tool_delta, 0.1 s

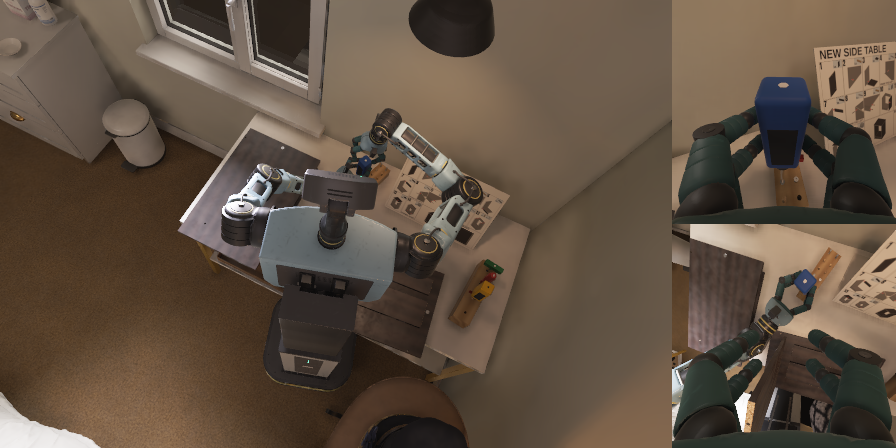R 201 1246 810, -15 98 15, 98 17 -13, 50, tips 18 -33 131, 19 33 131, -19 33 131, -19 -34 131. L 231 1487 902, 75 26 61, 63 0 -77, 34, tips 19 24 130, 19 -26 131, -19 -27 131, -19 24 131. Base. Camera 2448, 7 91 40, 100 -8 0

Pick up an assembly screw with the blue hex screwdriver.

R501500500500500500501t500500500i500501500m500500500r500500500 L499500499500499500485t500463482i500555454m500555455r499447458 B500500500
